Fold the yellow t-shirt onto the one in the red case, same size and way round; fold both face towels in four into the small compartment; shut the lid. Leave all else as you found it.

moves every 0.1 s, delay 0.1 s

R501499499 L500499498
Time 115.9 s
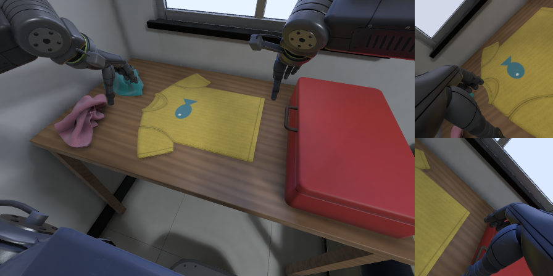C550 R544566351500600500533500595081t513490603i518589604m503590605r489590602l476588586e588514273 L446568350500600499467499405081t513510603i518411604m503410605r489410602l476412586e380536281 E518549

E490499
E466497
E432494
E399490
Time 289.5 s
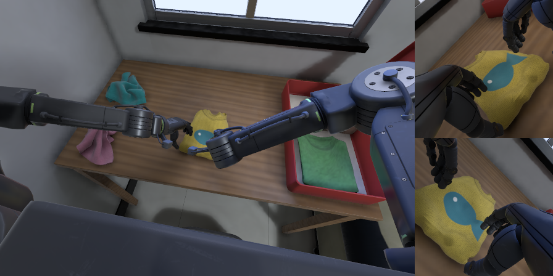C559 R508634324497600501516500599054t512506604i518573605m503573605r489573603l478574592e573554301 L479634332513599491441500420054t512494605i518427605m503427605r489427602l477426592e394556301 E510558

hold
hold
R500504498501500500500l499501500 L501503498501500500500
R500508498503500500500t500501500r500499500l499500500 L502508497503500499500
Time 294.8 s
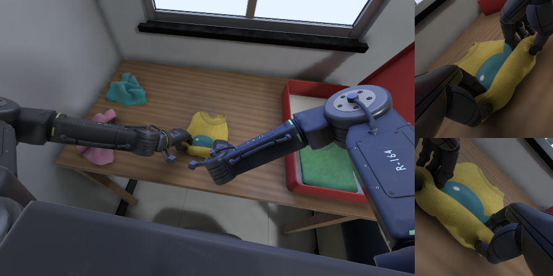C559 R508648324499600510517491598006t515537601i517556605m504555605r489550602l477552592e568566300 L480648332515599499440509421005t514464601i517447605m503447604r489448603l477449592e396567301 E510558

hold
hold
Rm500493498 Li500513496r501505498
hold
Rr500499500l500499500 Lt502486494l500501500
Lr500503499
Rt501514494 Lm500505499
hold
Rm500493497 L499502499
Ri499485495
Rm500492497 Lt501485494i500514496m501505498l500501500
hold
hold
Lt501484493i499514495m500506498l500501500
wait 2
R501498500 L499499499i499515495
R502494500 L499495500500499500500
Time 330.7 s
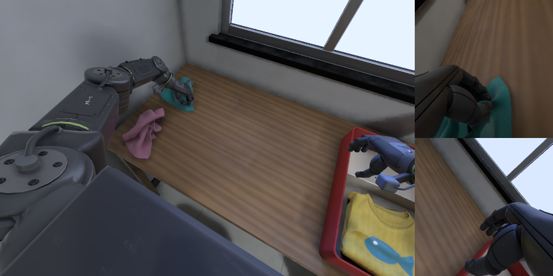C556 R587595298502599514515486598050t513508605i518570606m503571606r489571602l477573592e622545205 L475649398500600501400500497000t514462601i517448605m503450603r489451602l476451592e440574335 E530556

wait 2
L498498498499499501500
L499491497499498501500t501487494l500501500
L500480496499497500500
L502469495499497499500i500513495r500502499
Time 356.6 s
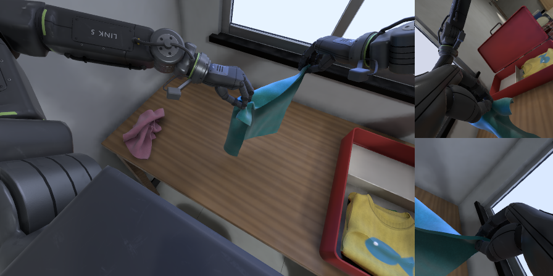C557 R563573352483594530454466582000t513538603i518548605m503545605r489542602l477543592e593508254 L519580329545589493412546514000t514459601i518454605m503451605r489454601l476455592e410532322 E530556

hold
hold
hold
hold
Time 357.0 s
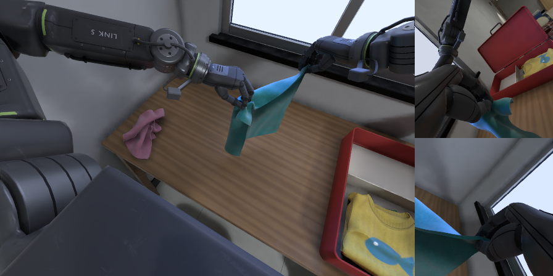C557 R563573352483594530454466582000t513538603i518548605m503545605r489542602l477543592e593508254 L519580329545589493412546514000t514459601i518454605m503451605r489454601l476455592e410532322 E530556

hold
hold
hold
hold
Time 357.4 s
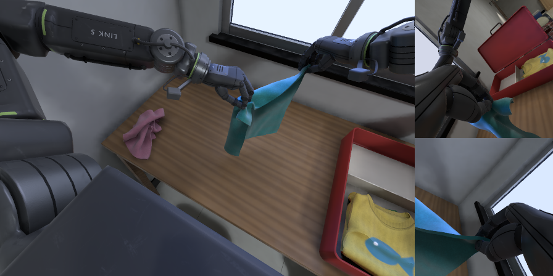C557 R563573352483594530454466582000t513538603i518548605m503545605r489542602l477543592e593508254 L519580329545589493412546514000t514459601i518454605m503451605r489454601l476455592e410532322 E530556

hold
hold
hold
hold
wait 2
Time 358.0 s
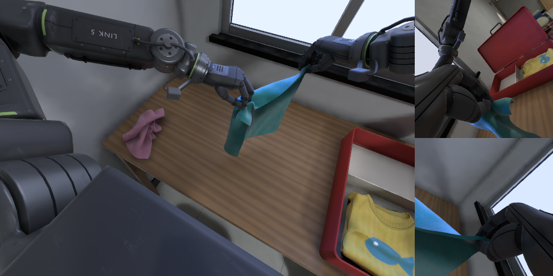C557 R563573352483594530454466582000t513538603i518548605m503545605r489542602l477543592e593508254 L519580329545589493412546514000t514459601i518454605m503451605r489454601l476455592e410532322 E530556

hold
hold
hold
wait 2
R506499492 L507500491500501501500
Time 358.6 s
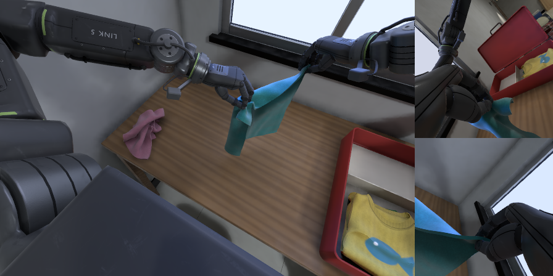C557 R563573352483594530454466582000t513538603i518548605m503545605r489542602l477543592e593508254 L519580329545589493412546514000t514459601i518454605m503451605r489454601l476455592e410532322 E530556

R513500485500499500500 L515500482500503502500e517491510
R523500476 L527501469501504503500e531480515
R530501468500498500500 L535501460501506504500e544471517
R533502464500498500500e526504468 L540501454501507504500
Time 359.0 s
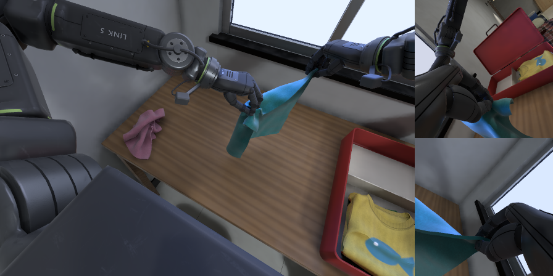C557 R569573347483594530454466582000t513538603i518548605m503545605r489542602l477543592e596508250 L525581322543590492411543517000t514459601i518454605m503451605r489454601l476455592e415529324 E530556

R531504465500498500500 L537503456501507504500
R514511482500498500500 L519511473501505504500
R494521500 L497521495501504503500
R475530518 L477530516
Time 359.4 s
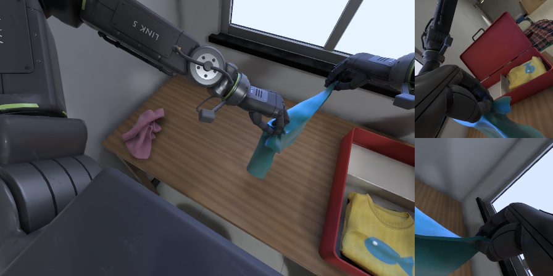C556 R576576338482594530452465580000t513538603i518548605m503545605r489542602l477543592e603510241 L535583310537593490411538524000t514459601i518454605m503451605r489454601l477455592e432518330 E530556

R466535527 L466535527500500500500
R464538528 L464540529500498500500
R466540526 L467543527500497500500
R469542524501500501500 L469544525
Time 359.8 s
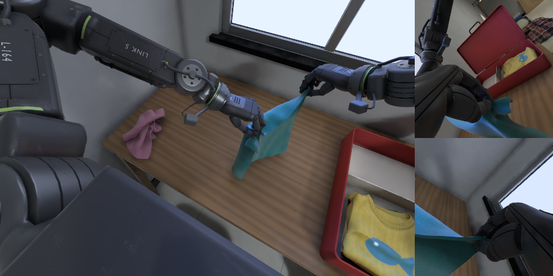C557 R567588346483594529451466580000t513538603i518548605m503545605r489542602l477543592e603518250 L525596318537593490411538524000t514459601i518454605m503451605r489454601l476455592e424530330 E530556

R470543524 L470545524500497500500
R470544524 L470545525500497500500
R469544524502500501500 L470546525500497500500
R470544524 L469546526500497501500
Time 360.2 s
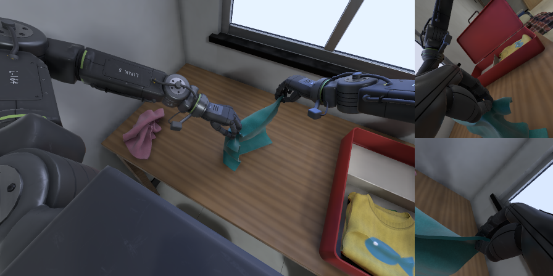C557 R556603356482594529451466580000t513538603i518548605m503545605r489542602l477543592e598531262 L515612327537592491410538521000t514459601i518454605m503451605r489454601l476455592e413546327 E530556

R470543524 L470545525501497501500
R470543524 L470545525501497501500
R470543524502501500500 L470545525501497500500
R470543525 L470545525500497500500
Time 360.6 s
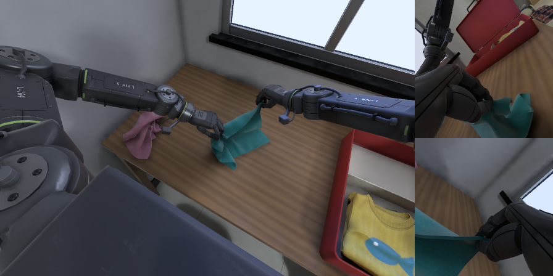C557 R546618364481593530451465580000t513538603i518548605m503545605r489542602l477543592e590547272 L505628337537593492409538518000t514459601i518454605m503451605r489454601l476455592e409556324 E530556

R471542524 L471544524500497500500
R475536520 L476537520501497500500
R481527515e462539507 L481529515
R489515508e476526503 L489516509501498501500
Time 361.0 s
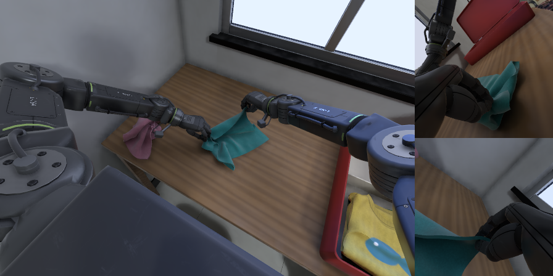C557 R537632373481593531451464580000t513538603i518548605m503545605r489542602l477543592e576562278 L495642345538592493409539515000t514459601i518454605m503451605r489454601l477455592e410564322 E530556

Re488515500
hold
R500499499501500500500
hold
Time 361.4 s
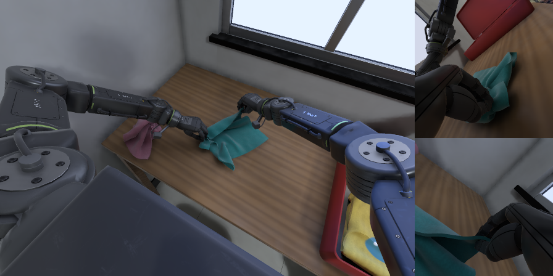C557 R535635375481593531452463580000t513538603i518548605m503545605r489542602l477543592e570569279 L493646347537593494408538514000t514459601i518454605m503451605r489454601l476455592e410566322 E530556

hold
R500499498
hold
Lt501489495i499508497m500505498
Lt500493497i499507497m500504498r500499501
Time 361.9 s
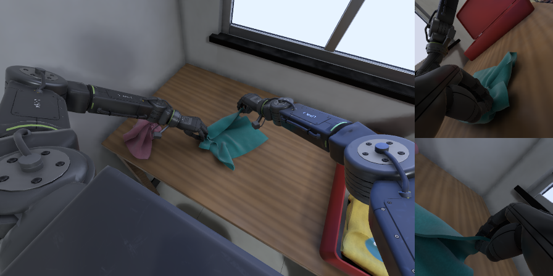C557 R535636375481593532452463579000t513538603i518548605m503545605r489542602l477543592e570569279 L493646347537593494408538514000t514459601i518454605m503451605r489454601l476455592e410566322 E530556

Lt500494498i499506498
Lt500499500i499503499m501502499r500498501l500498500
Lt499508502i499499500m501500500r500497500l500495500
Lt499512503i500497500m501499500r500497500
Lt499513503i499496500l500495500
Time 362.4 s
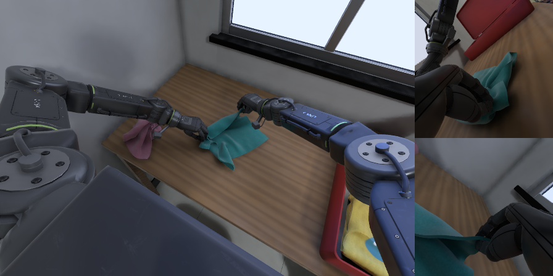C557 R535635375481593532452463579000t513538603i518548605m503545605r489542602l477543592e570569279 L493646347537593494408538514000t514462602i518453605m503450605r489451602l477452592e410566322 E530556

Lt499511502
Lt499509501i499494501m500497500r500497500l500495500
Lt500504500i500493501r500496500
Lt500501500m500498500
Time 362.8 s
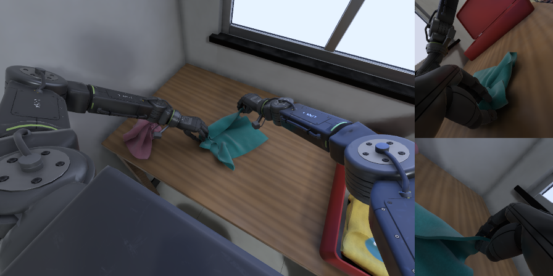C557 R535635375481593532452463579000t513538603i518548605m503545605r489542602l477543592e570569279 L493646347537593494408538514015t512475605i518449605m503447606r489448602l477446592e410566322 E530556

Li500495500
Lt500502500i499493500m501498499r500497500l500497500
hold
hold
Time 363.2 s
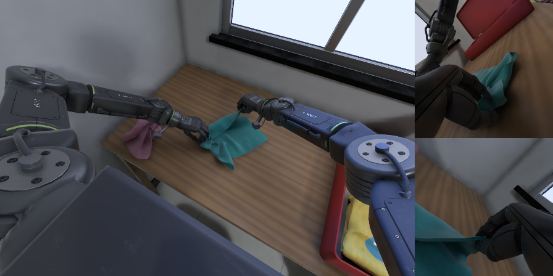C557 R535635375481593532452463579000t513538603i518548605m503545605r489542602l477543592e570569279 L493646347537593494408538514021t513476605i518443605m503442606r489445602l477443592e410566322 E530556

Lm501501499
Lt500503500i500494500m501499499r500496500l500496500
L500497499
L499493498500498500500t500504500i500493500m501498499r500496500l500495500
L498484498500494500500t500505500i499493501m501498499r500496500l500496500
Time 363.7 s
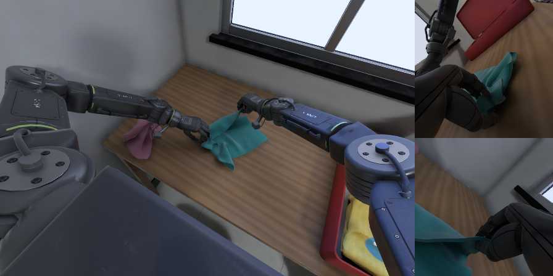C557 R535635375481593532452463579000t513538603i518548605m503545605r489542602l477543592e570569279 L493646347537593494408538514028t512479605i518439605m503438605r489441602l477439592e410565322 E530556

L497476497500490500500t500505500i499493501r500496500l500496500
L495472495501485500500t500505500i499493500m501499499r500496500l500496500
L494474494501484500500
L495483495500488500500e484496485
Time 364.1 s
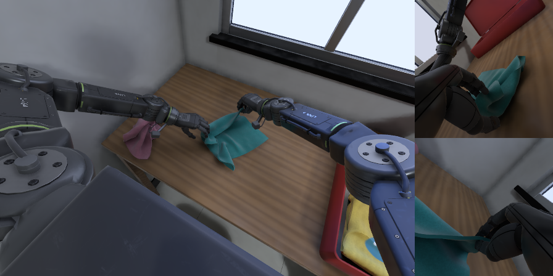C557 R535636375481593532452463579000t513538603i518548605m503545605r489542602l477543592e570569279 L492639347537593498407537504038t512485605i518433606m504434605r489436602l477434592e405561319 E530556

L498492497i499498500e491504490
Li499500500m500502500e496509494
Li499501500e497509495
Li499502500m500503500e498510495
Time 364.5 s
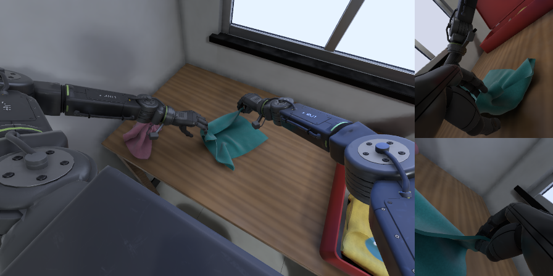C557 R535635375481593532452463579000t513538603i518548605m503545605r489542602l477543592e570569279 L491635346537593502407537494041t512486605i517431605m504433605r489435602l477433592e401561315 E530556

Li500502500e497510494
L499497497501497500500m500501500
L496493494501489500500i500501500
L494489491500482499500
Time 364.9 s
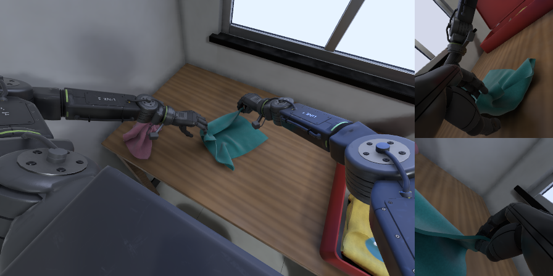C557 R535635375481593532452463579000t513538603i518548605m503545605r489542602l477543592e570569279 L491635346537593502407537494039t512486605i518433605m503436605r489435602l477433592e399563313 E530556

L492489488500478499500i500501500m500499500
L492491487500477500500i500501500
L491493487500477501500i500502500
L492492487500477500500
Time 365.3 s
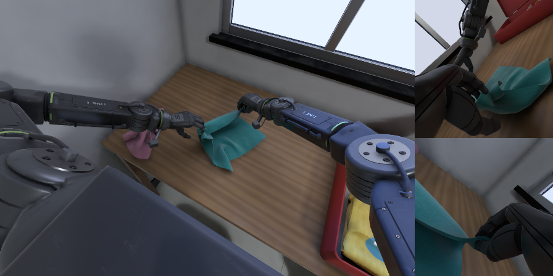C557 R535635375481593532452463579000t513538603i518548605m503545605r489542602l477543592e570569279 L488631343536593511412538473039t512486605i518434605m503435605r489435602l477433592e395559308 E530556

L493491488501478499500
L494491488501480499500
L494494490500483500500i500499500
L495496492500488500500
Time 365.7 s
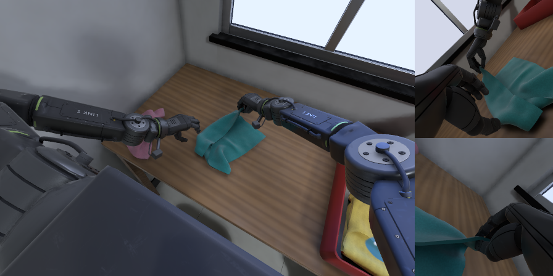C557 R535635375481593532452463579000t513538603i518548605m503545605r489542602l477543592e570569279 L485629340532593520422538450039t512486605i518435605m503434605r489435602l477433592e393555306 E530556

L498498496500493500500
hold
hold
hold
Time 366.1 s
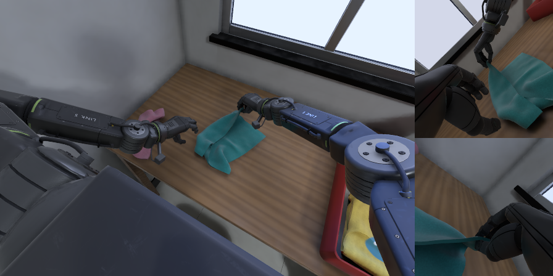C557 R535635375481593532452463579000t513538603i518548605m503545605r489542602l477543592e570569279 L484628338530593524428538442039t512486605i518435605m503435605r489435602l477433592e392554306 E530556

L502505496500499500500t500499500m500499500
L504512493501497500500t500498500i500502500m500502500r500501500l500501500
L507522490501495500500t501494499i500503500m500501500
L509528488501494499500t500498500i500502500r500502500
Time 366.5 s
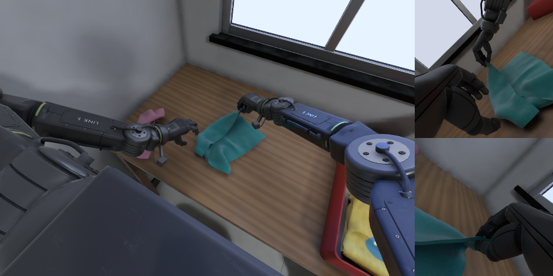C557 R535635375481593532452463579000t513538603i518548605m503545605r489542602l477543592e570569279 L485630337529592525430538440037t512485605i518435605m503435605r489435602l477433592e393556306 E530556

L511532486501493499500t500497500i500502500r500502500l500502500
L511533485501492499500t501491499i500505500m500503500r500502500l500503500
L510529487501493500500t500501500i500501500m500501500r500502500
L508522489501495500500t500494499i500504500m500502500
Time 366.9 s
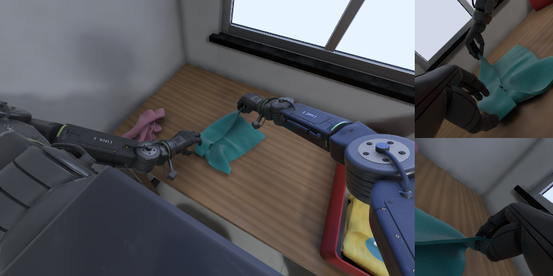C557 R535635375481593532452463579000t513538603i518548605m503545605r489542602l477543592e570569279 L488642333528592528435540435028t513479604i518439605m503437605r489437602l477436592e395571304 E530556

L505512493t499505500i500499500
hold
hold
hold
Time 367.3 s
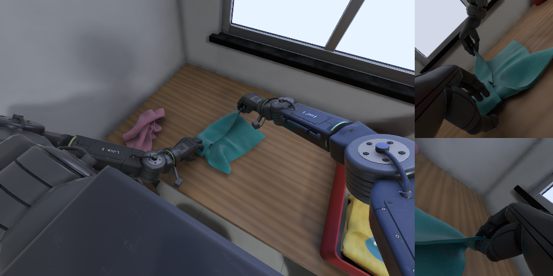C557 R535635375481593532452463579000t513538603i518548605m503545605r489542602l477543592e570569279 L490646331527592529437540433031t512482604i518439605m503438605r489438602l477437592e397578303 E530556

L501500500503500497500
L502501502506499494500
L503502503510499491500
L504503505513500489500
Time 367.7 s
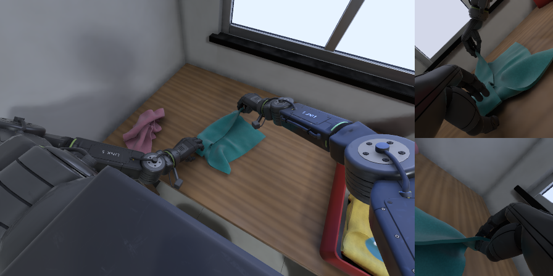C557 R535635375481593532452463579000t513538603i518548605m503545605r489542602l477543592e570569279 L490646332531589533440545434032t512483604i518439605m503438605r489438602l477437592e397580302 E530556

L505502505510500491500
L506501506
L507500507502500498500
L508500507
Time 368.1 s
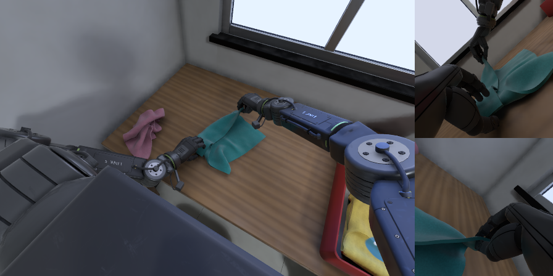C557 R535635375481593532452463579000t513538603i518548605m503545605r489542602l477543592e570569279 L492647335539582542445557439032t512483604i518439605m503438605r489438602l477437592e398584299 E530556

L507499505
L505499504
hold
hold
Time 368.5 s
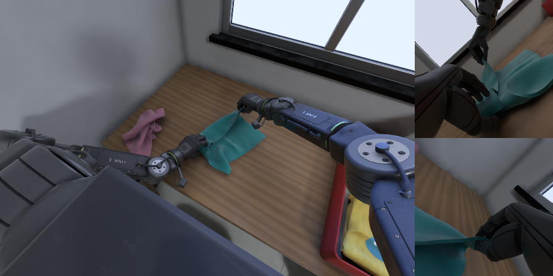C557 R535635375481593532452463579000t513538603i518548605m503545605r489542602l477543592e570569279 L494647337539582542445558440032t512483604i518439605m503438605r489438602l477437592e399586299 E530556

hold
L501497499t501499500i500501500m500502500r500501500l500501500
L501494499t501492499i500504499m500501500r500505500l500505500
L501493499t502483496i500509498m500504499
L501493499t502477493i500512497m500506499r500505500l500505500
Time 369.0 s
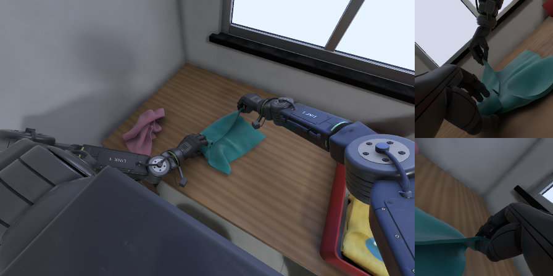C557 R535635375481593532452463579000t513538603i518548605m503545605r489542602l477543592e570569279 L495646337539582542445557440026t513479604i518441605m503439605r489441602l477439592e399586299 E530556

L501494499t502481494i499511498m500506499r500504500l500503500
Li499508498m500505499r500504500l500504500
Li500507498m500504499r500504500l500504500
Lt500496499i500506499m500503500r500504500l500504500
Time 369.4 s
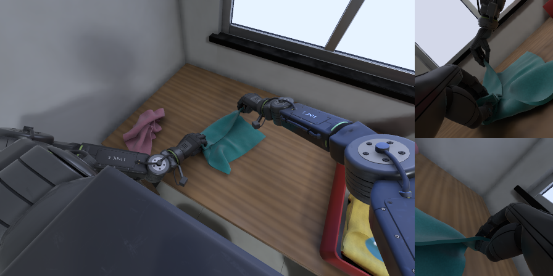C557 R535635375481593532452463579000t513538603i518548605m503545605r489542602l477543592e570569279 L495645337539582542445558440003t514463600i517449604m503446603r489447602l477445592e399585300 E530556

Lt500495499i500507499m500503500l500503500
Lt500492498i500509498m500503500r500503500l500503500
L500498499t501491496i500509497m500504499r500503500l500503500
Lt501489495i499511496m500505499r500503500l500503500
Lt501488495
Lr500502500l500502500
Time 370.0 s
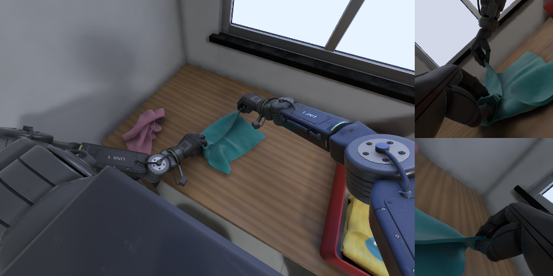C557 R535635375481593532452463579000t513538603i518548605m503545605r489542602l477543592e570569279 L495644337539582542445558440001t514463601i517450605m503449604r489452602l476450592e399585300 E530556

L501499499i500512496m501504499
Lt501488495
Li500513496r500501500l500501500
Lt501487494m500505498r500502500l500501500
Li499514495m500506498l500502500
Lt501486494
hold
Lr500501500
hold
Lm500506498
Lt501485493
hold
R501498498 L500497499500500501500l500501500
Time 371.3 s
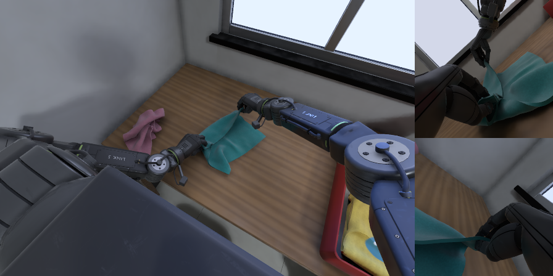C557 R535635375481593532452463579000t513538603i518548605m503545605r489542602l477543592e570569279 L495644337539582542445558440000t514463602i517449606m503451605r489456602l476454592e399585300 E530556

R506494494500502500500 L501491501498502502500i499515494m501506497
R513488490499505500500 L503482503495505503500r500501500
R524480483498508500500 L505470507492509504500
R531473478498510499500 L507460509489511505500
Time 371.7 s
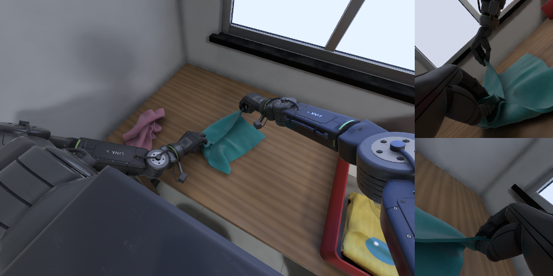C557 R537633373482593532454463581000t513538603i518548605m503545605r489542602l477543592e574567278 L495641338538584538441554440000t514463602i516449605m503451605r489456602l476455592e398583301 E530556

R535470474497512499500 L507454511488513505500
R535468473497512499500 L508452511487513505500
R532467471496513500500 L508452511487512504500
R529465470496512500500 L508452510488509504500
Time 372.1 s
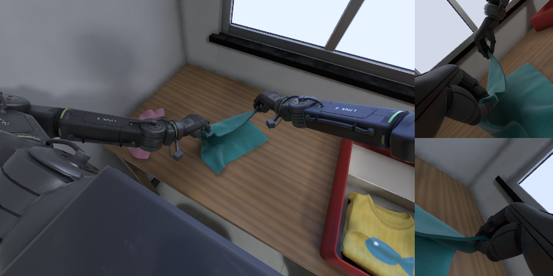C557 R548623365488594532466466588000t513538603i518548605m503545605r489542602l477543592e587552274 L498626341537591520429541443000t514463602i516449605m503451605r489457602l476455592e396568308 E530556

R524463467496512501500e517448482 L509453509490507503500i501515495
R520461466496512501500 L510455508491505502500
R515461464496513501500 L512458506492503502500
R512460464496513501500 L512459506492501502500
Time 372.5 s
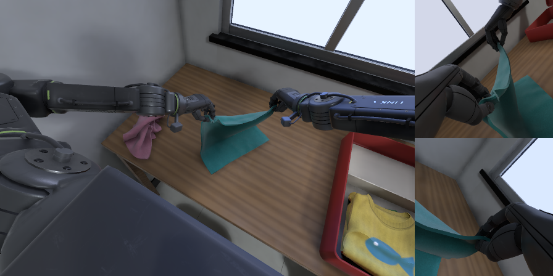C557 R556610354491595530480469593000t513538603i518548605m503545605r489542602l477543592e595535267 L501610345534594506423531444000t516464602i519450606m504452604r489457602l476455592e397559311 E530556

R510461464497512502500e507456474 L512460505493501501500t500483492i498515494
R510460464497512502500e510462470 L511460505493501501500l500501500
R510461463496512502500e512469467 L511460505494500501500
R510460463496512502500e513473465 L512460505494500502500
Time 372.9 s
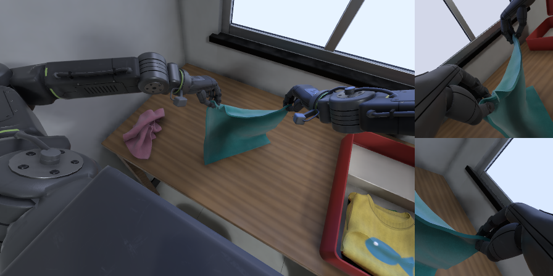C557 R560597342493596528495472596000t513538602i518548605m503545605r489542602l477543592e598520257 L505597347532595497422525443000t515464602i518450606m504452604r489457602l476455592e399558314 E530556

R509460463496512502500e514478463 L512460505494500502500
R509460464497512502500e514482462 L512460506494500501500
R509460464497512502500e515487461 L511461506494500501500m500506498e520498518
R509461464497511502500e511486462 L511462506494500501500
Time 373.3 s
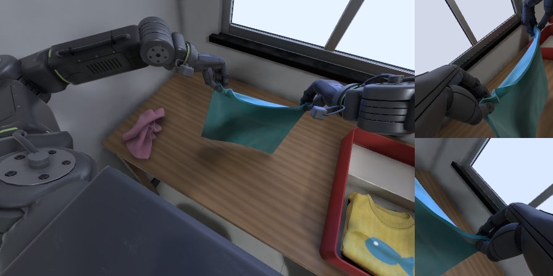C557 R563583329495597525510475596000t512538602i518548605m503545605r489542602l477543592e603512244 L509583349531595490421519441000t515464602i518450606m504452604r489457602l476456592e404558319 E530556

R508467469497510502500 L509467505495500502500r500501500
R506474476497507501500 L508474503496500501500
R504485486498505500500 L504484501
R502492493 Li498516494
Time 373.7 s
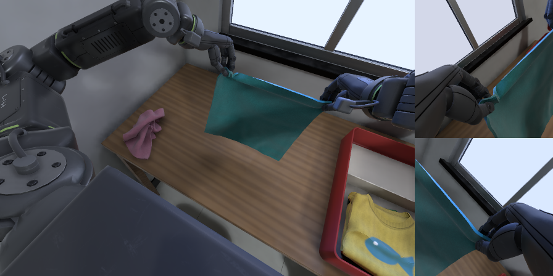C556 R565573320495597523521478595000t512538602i519548605m503545605r489542602l477543592e606507233 L512572351529594484421514440000t515464602i518450606m503452605r489457602l476456592e411557325 E530556

R501497498499501500500
R501499499
hold
hold
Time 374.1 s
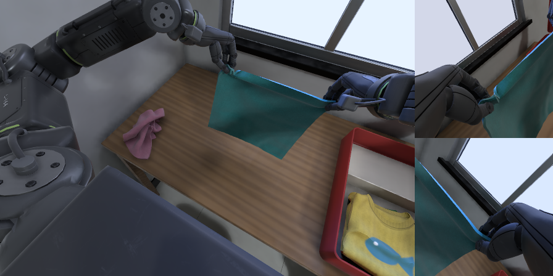C557 R565572319496597522522479595000t512538602i519548605m503545605r489542602l477543592e606506231 L512571351529594484421514441000t514464602i517450606m503451605r489458602l476456592e412557326 E530556

hold
hold
hold
hold
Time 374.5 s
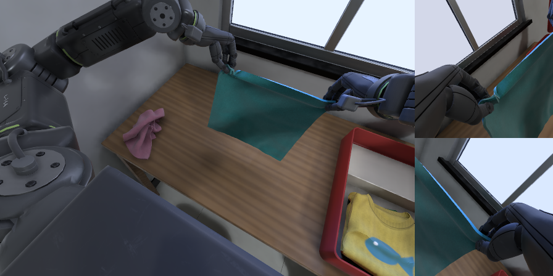C557 R565572319496597522522479595000t512538602i519548605m503545605r489542602l477543592e606506231 L512571351529594484421514441000t514464602i517450606m503451605r489458602l476456592e412557326 E530556

hold
hold
hold
hold
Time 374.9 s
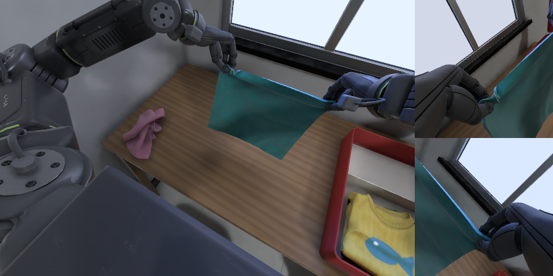C557 R565572319496597522522479595000t512538602i519548605m503545605r489542602l477543592e606506231 L512571351529594484421514441000t514464602i517450606m503451605r489458602l476456592e412557326 E530556

hold
hold
hold
hold
